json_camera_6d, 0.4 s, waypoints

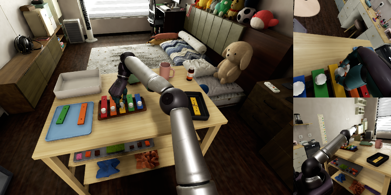R -134 34 767, 0 75 66, -49 58 -65, 9, tips 16 31 124, 15 64 125, 7 45 62, -10 43 56, -22 41 51. Camera 612, 0 -75 -67
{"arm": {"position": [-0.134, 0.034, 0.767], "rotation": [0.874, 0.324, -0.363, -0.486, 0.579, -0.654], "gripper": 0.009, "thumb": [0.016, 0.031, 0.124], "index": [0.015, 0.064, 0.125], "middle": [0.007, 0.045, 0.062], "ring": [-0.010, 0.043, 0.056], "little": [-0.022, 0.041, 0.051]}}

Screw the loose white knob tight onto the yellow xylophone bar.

{"arm": {"position": [-0.134, 0.038, 0.771], "rotation": [0.873, 0.325, -0.363, -0.487, 0.579, -0.654], "gripper": 0.000, "thumb": [0.016, 0.040, 0.122], "index": [0.017, 0.054, 0.122], "middle": [0.007, 0.045, 0.062], "ring": [-0.011, 0.042, 0.056], "little": [-0.022, 0.041, 0.052]}}
